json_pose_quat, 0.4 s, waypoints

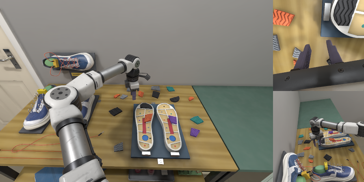R 783 -248 875, 0 -1 -100, -99 17 0, 38. Base. Camera 249 -35 1367, 72 -32 -62, -40 -91 0
{"arm": {"position": [0.783, -0.248, 0.875], "rotation": [0.003, 0.644, -0.765, 0.001], "gripper": 0.038}, "base": [0.000, 0.000, 0.000]}

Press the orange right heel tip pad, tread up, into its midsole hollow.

{"arm": {"position": [0.870, -0.199, 0.865], "rotation": [-0.001, 0.799, -0.601, 0.003]}}
